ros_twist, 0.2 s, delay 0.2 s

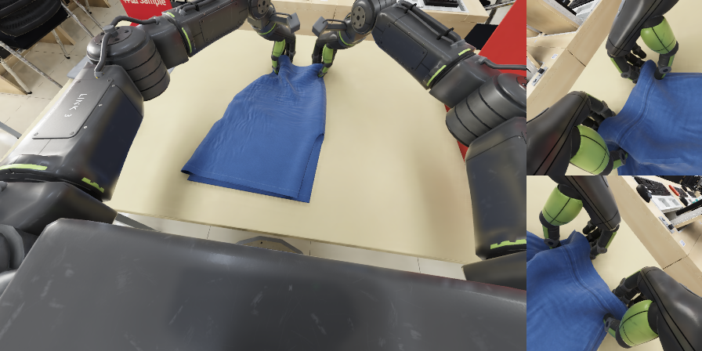R 670 -78 14, -5 1 -100, 91 41 -4, 10, tips 17 38 121, 21 63 124, 4 64 124, -13 62 122, -27 64 109. L 675 39 16, -6 -2 -100, -84 54 4, 27, tips 15 -27 124, 21 -69 125, 4 -69 125, -13 -69 121, -27 -71 110. Base. Head 9 63. Camera 84 9 429, 45 7 -89, 15 -99 0

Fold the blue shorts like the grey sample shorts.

right_twist: {linear: {x: 0.000, y: 0.000, z: 0.000}, angular: {x: 0.00, y: 0.00, z: 0.00}}
right_gripper: {position: 0.021}
right_thumb: {thumb_x: -0.006, thumb_y: -0.025, thumb_z: 0.004}
right_index: {index_x: 0.000, index_y: 0.015, index_z: 0.002}
right_middle: {middle_x: 0.000, middle_y: 0.011, middle_z: 0.005}
right_ring: {ring_x: 0.000, ring_y: 0.018, ring_z: 0.000}
right_little: {little_x: 0.000, little_y: 0.021, little_z: 0.000}
left_twist: {linear: {x: 0.000, y: 0.000, z: 0.000}, angular: {x: 0.00, y: 0.00, z: 0.00}}
left_gripper: {position: 0.003}
left_thumb: {thumb_x: 0.010, thumb_y: -0.099, thumb_z: -0.029}
left_index: {index_x: -0.004, index_y: 0.049, index_z: -0.010}
left_middle: {middle_x: 0.000, middle_y: 0.027, middle_z: -0.009}
left_ring: {ring_x: 0.000, ring_y: 0.006, ring_z: 0.000}
left_little: {little_x: 0.000, little_y: 0.005, little_z: 0.000}
cmd_vel: {linear: {x: 0.000, y: 0.000}, angular: {z: 0.00}}
head: {pan: 0.00, tilt: 0.00}
